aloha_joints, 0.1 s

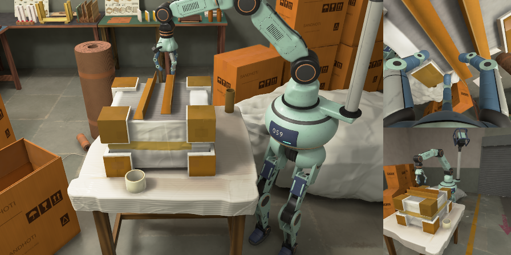R joints 57 35 69 4 73 50, 332 -494 252, 0 0 -100, -30 -95 0, 62, tips 0 -47 147, 30 17 147, -30 18 147. Torso joints 313. Base. Camera 1307 652 884, -59 -60 -54, -71 70 -1
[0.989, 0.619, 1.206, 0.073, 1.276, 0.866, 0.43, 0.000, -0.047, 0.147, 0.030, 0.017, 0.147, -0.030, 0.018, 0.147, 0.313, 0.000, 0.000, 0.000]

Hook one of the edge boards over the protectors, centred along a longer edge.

[0.965, 0.700, 1.053, 0.078, 1.347, 0.650, 0.32, 0.000, -0.035, 0.147, 0.025, 0.014, 0.147, -0.024, 0.015, 0.147, 0.313, 0.000, 0.000, 0.000]
